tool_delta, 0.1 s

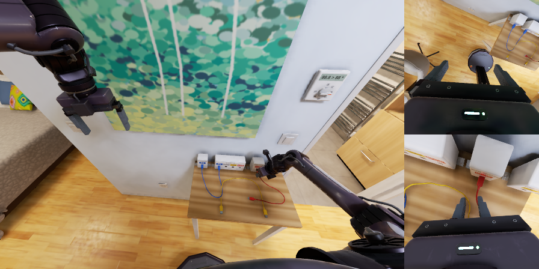R 351 739 422, -8 96 27, 96 0 29, 28. L -301 279 322, 0 100 0, 99 0 17, 110. Base. Camera 820, 0 69 72, 100 0 0

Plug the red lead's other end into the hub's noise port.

R476483493510500465500 L500500500 B500500500
